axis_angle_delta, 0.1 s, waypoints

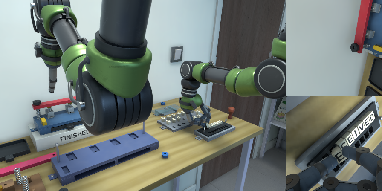R 409 -320 47, -30 -47 -83, -38 -74 55, 0, tips 0 -4 144, 12 19 147, -12 -21 98. L 636 221 302, 83 0 -55, -55 0 -83, 126, tips 0 75 145, 12 -74 147, -12 -74 147. Base. Camera -135 384 471, 77 -55 -34, -58 -82 2

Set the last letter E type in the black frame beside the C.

right position: 0.0 0.1 -0.2; rotation: 0.90 -0.43 0.00 0.3; thumb: 0.0 0.5 -0.2; index: 0.0 -0.9 -0.3; middle: 0.0 0.0 0.0
left position: 0.0 0.0 0.0
base: 0.0 -0.1 0.0
